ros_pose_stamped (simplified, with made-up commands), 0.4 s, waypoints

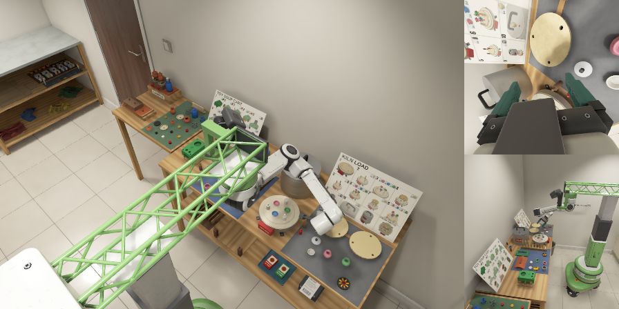R 690 -206 944, 60 22 -77, -65 -41 -63, 94. Base. Camera -229 -530 2305, 50 50 -71, 67 -74 -4
pose: {position: {x: 0.6905, y: -0.2057, z: 0.9436}, orientation: {x: -0.812, y: 0.472, z: -0.217, w: 0.264}}
gripper: {position: 0.0936}
base: {forward: 0.0000, left: 0.0000, turn_left: 0.000}

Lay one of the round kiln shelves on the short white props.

pose: {position: {x: 0.6997, y: -0.3545, z: 0.9330}, orientation: {x: -0.701, y: 0.495, z: -0.329, w: 0.395}}
base: {forward: 0.0000, left: -0.0001, turn_left: 0.000}
